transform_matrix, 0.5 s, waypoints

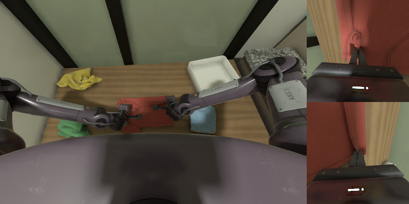R 459 -90 20, 64 4 -77, 77 5 64, 2. L 397 152 26, 58 -3 -81, -81 5 -58, 4. Base. Head 0 64. Camera 117 1 722, 43 0 -90, 0 -100 0
right matrix: -0.064 0.766 0.639 0.459 0.998 0.049 0.041 -0.090 0.000 0.641 -0.768 0.020; gripper: 0.002
left matrix: -0.063 -0.812 0.580 0.397 -0.998 0.054 -0.033 0.152 -0.004 -0.581 -0.814 0.026; gripper: 0.004
base: 0.000 0.000 0.000
head: 0.002 1.118

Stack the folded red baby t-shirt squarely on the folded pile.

right matrix: -0.064 0.766 0.639 0.459 0.998 0.049 0.041 -0.090 0.000 0.640 -0.768 0.019; gripper: 0.017
left matrix: -0.063 -0.812 0.580 0.397 -0.998 0.054 -0.034 0.152 -0.004 -0.581 -0.814 0.026; gripper: 0.018
